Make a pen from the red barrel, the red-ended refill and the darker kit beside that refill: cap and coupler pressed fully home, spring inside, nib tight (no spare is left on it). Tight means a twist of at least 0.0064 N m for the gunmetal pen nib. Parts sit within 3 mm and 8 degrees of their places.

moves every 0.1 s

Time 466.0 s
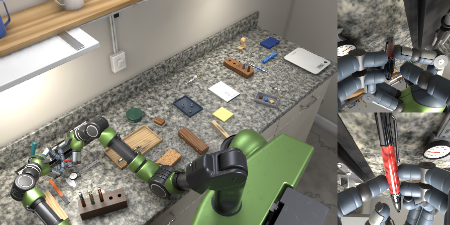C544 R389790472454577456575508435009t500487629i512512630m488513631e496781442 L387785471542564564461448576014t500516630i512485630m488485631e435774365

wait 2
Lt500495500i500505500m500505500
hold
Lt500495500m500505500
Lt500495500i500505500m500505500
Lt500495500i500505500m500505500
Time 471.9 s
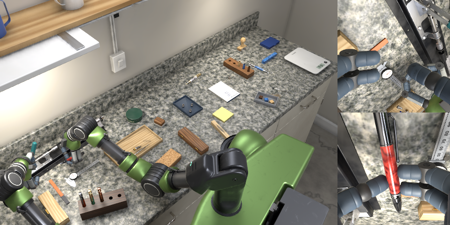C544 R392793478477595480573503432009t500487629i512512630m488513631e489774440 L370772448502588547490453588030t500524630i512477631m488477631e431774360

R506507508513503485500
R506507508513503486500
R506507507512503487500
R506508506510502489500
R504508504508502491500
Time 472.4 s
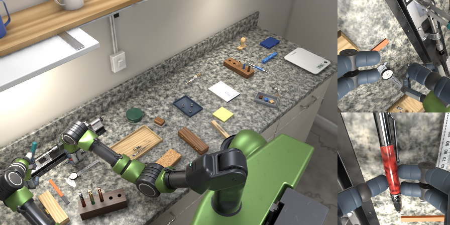C544 R395797481495600496571501429009t500487629i512512630m488513631e485771437 L370772448501588547490453588030t500524630i512477631m488477631e431774360

R503509503
R502510501
R502510500
R502509500
R501506500
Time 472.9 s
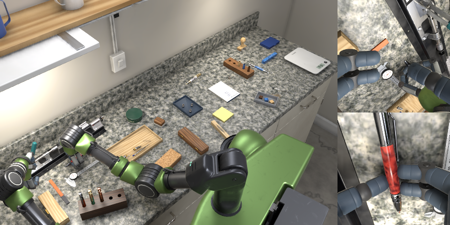C544 R395801482500600500570500429009t500487629i512512630m488513631e484770436 L370772448501588547490453588030t500524630i512477631m488477631e431774360

R501503500
hold
R501500499
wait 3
R501500500
hold
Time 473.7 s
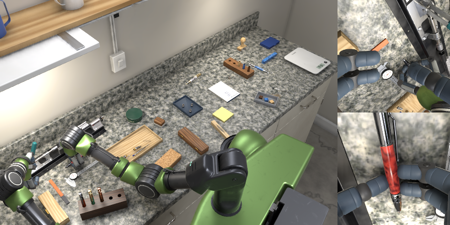C544 R395802482500600500570500429009t500487629i512512630m488513631e484771436 L370772448501588547490453588030t500524630i512477631m488477631e431774360

hold
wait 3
R502501500
hold
hold
Rt500503499i500497499
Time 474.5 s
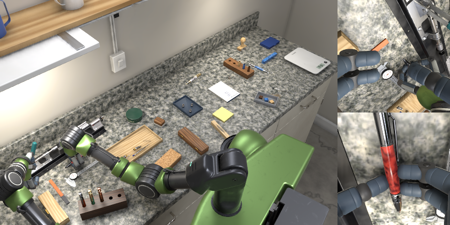C544 R395802482500600500570500429009t500487629i512512630m488513631e484771436 L370772447501588547490453588030t500524630i512477631m488477631e431774360

Rt500501500i500499500m500499500
Rt500499500i500501500m500501500
Rt500498500i500502500m500502500
Rt500496500i500503499m500503499
Rt500495500i500504499m500505500
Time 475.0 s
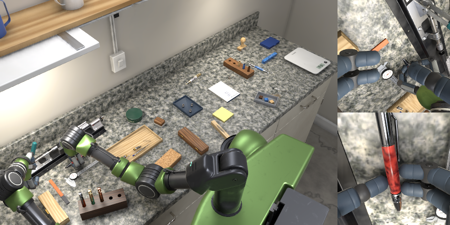C544 R395802482500600500570500429013t500485628i512515630m488515630e484771436 L370772447501588547490453588030t500524630i512477631m488477631e431774360

Rt500492501i500506500m500507500
Rt500492501
Rt500492502
Rt500494502m500501500
Rt500495502
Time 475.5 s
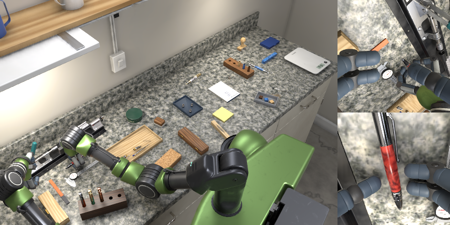C544 R396802482500600500570500429026t500477628i512520630m488521631e484771436 L370772447501588547490453588030t500524630i512477631m488477631e431774360

Rt500496502
Rt500497502m500499500
hold
Rt500498502
hold
Rt500499502
R501501500
R501499500t500499502
R501497500t500499502
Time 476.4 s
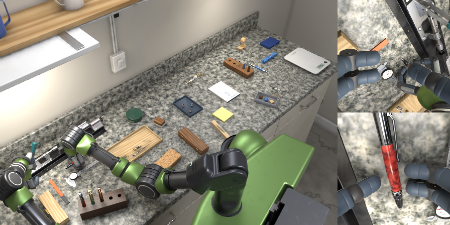C544 R395802483500600500570501429026t500477630i512520630m488520630e484771436 L370772447501588547490453588030t500524630i512477631m488477631e431774360

R501492499
R501486500
R503476501t500501500
R504468503t500502498
R507458505
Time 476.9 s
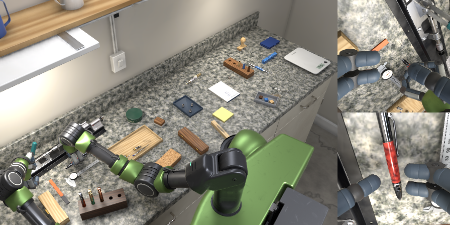C544 R396798483500600500570500429027t500476631i512520630m488520630e483769437 L370772448501588547490453588030t500524630i512477631m488477631e431774360

R509450508
R510445510
R510446510
R508454508
R507466505
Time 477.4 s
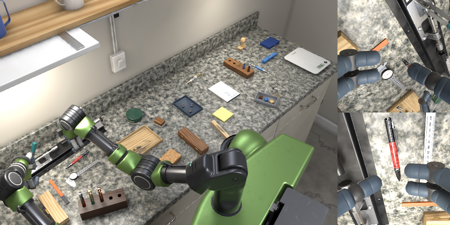C544 R399777486500600500570500429025t500478629i512520630m488520630e480762441 L370772448501588547490453588030t500524630i512477631m488477631e431774360

R505479503
R503489501
hold
hold
hold
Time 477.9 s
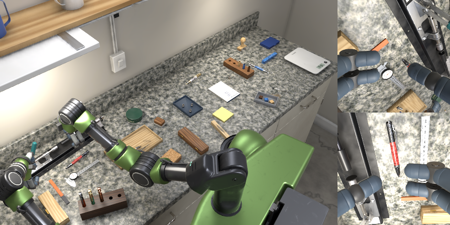C544 R400772487500600500570500429025t500478629i512520630m488520630e479760442 L370772448501588547490453588030t500524630i512477631m488477631e431774360

hold
hold
hold
hold
hold
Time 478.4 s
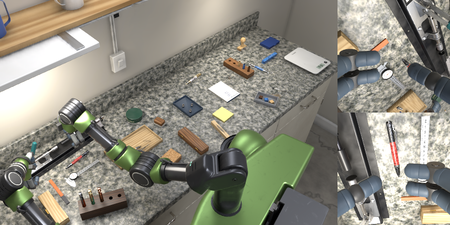C544 R400772487500600500570500429025t500478629i512520630m488520630e479760442 L370772448501588547490453588030t500524630i512477631m488477631e431774360

hold
hold
hold
hold
hold
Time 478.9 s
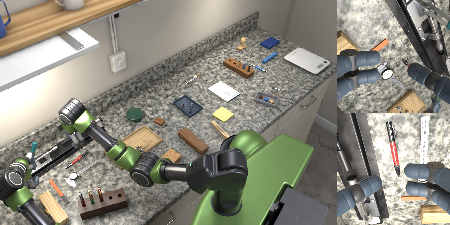C544 R400772487500600500570500429025t500478629i512520630m488520630e479760442 L370772448501588547490453588030t500524630i512477631m488477631e431774360

done
